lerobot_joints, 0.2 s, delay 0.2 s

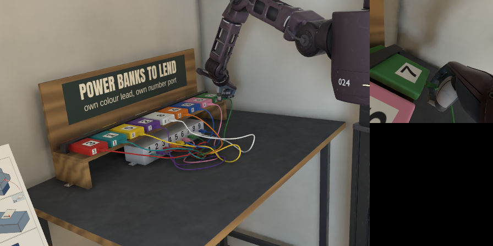R joints 0 118 -79 96 -97 45 -12, 42 -661 936, 3 -28 -96, -95 -29 5, 0, tips 11 32 89, 15 49 92, 5 38 53, -9 36 47, -18 35 43. Torso joints 692. Base. Camera 960 604 1322, -48 -83 -29, -85 52 -9
{"j1.pos": -0.1, "j2.pos": 118.3, "j3.pos": -78.6, "j4.pos": 95.9, "j5.pos": -96.7, "j6.pos": 45.1, "j7.pos": -11.6, "grip.pos": 0, "thumb_x.pos": 11.1, "thumb_y.pos": 32.1, "thumb_z.pos": 88.9, "index_x.pos": 15.2, "index_y.pos": 49.2, "index_z.pos": 91.7, "middle_x.pos": 5.4, "middle_y.pos": 37.9, "middle_z.pos": 53.1, "ring_x.pos": -8.9, "ring_y.pos": 36.1, "ring_z.pos": 46.7, "little_x.pos": -18.4, "little_y.pos": 35.3, "little_z.pos": 43.1, "t1.pos": 691.9, "forward.pos": 0.0, "left.pos": 0.0, "turn_left.pos": 0.0}

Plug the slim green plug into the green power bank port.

{"j1.pos": -0.2, "j2.pos": 117.6, "j3.pos": -77.0, "j4.pos": 94.8, "j5.pos": -96.1, "j6.pos": 46.3, "j7.pos": -12.5, "grip.pos": 0, "thumb_x.pos": 19.0, "thumb_y.pos": 52.1, "thumb_z.pos": 75.5, "index_x.pos": 21.1, "index_y.pos": 25.5, "index_z.pos": 72.8, "middle_x.pos": 5.4, "middle_y.pos": 38.0, "middle_z.pos": 53.1, "ring_x.pos": -9.1, "ring_y.pos": 36.4, "ring_z.pos": 46.3, "little_x.pos": -17.8, "little_y.pos": 34.5, "little_z.pos": 43.7, "t1.pos": 692.0, "forward.pos": 0.0, "left.pos": 0.0, "turn_left.pos": 0.0}
